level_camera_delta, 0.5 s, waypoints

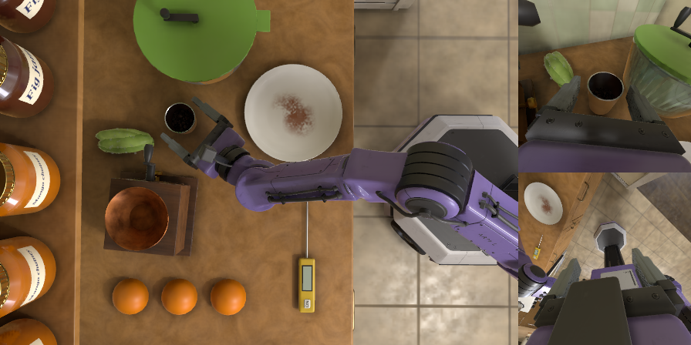R 387 687 274, 0 100 0, 71 0 70, 94. L -146 1101 125, -71 38 60, 65 0 76, 82. Camera 1164, 0 100 2, 100 0 0

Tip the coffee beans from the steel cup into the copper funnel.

R500500500 L480527517501500500500
